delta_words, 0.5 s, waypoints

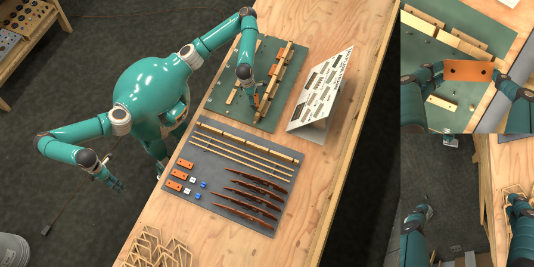R -470 1445 528, 5 100 -1, 84 -5 -55, 126, tips 0 -75 146, 12 74 147, -12 74 147. L 174 1564 978, 25 97 -1, -4 0 -100, 73, tips 0 47 145, 12 -43 147, -12 -43 146. Base. Camera 1681, -5 89 45, 100 6 0

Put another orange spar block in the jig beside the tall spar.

R right 0 tipaway 0 L right 55 down 14 away 122 cw 21 close 15t500483499i500512499m500514499 B500500500
